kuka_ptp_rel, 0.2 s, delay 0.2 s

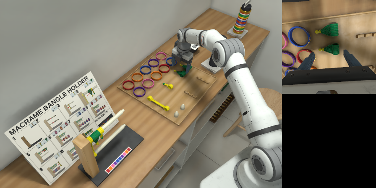R joints 17 63 57 0 60 -123, 739 -211 58, 0 0 -100, -96 -28 0, 88. Torso joints 518. Base. Camera 15 547 1015, 54 -36 -76, -56 -83 0

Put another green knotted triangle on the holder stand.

PTP_REL {A1 0.01, A2 1.53, A3 -0.66, A4 0.00, A5 -0.86, A6 -0.01}
